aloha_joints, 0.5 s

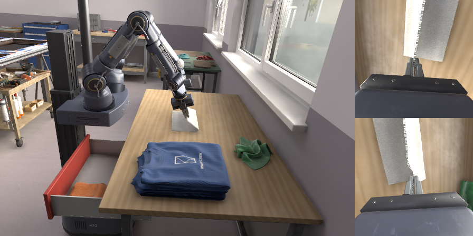R joints -21 42 -26 106 42 20 -126, 525 -136 894, 32 28 -91, 95 -7 31, 3. L joints -42 54 -49 103 56 28 -130, 532 117 894, 31 -14 -94, -95 0 -32, 3. Torso joints 541. Base. Camera 425 -1348 1421, 4 91 -41, 100 -1 7
[-0.739, 0.947, -0.858, 1.804, 0.986, 0.487, -2.271, 0.03, -0.360, 0.741, -0.456, 1.853, 0.737, 0.349, -2.208, 0.03, 0.541, 0.000, 0.000, 0.000]

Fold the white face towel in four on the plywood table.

[-0.694, 0.896, -0.764, 1.883, 1.060, 0.351, -2.389, 0.00, -0.314, 0.723, -0.380, 1.921, 0.771, 0.225, -2.271, 0.01, 0.541, 0.000, 0.000, 0.000]
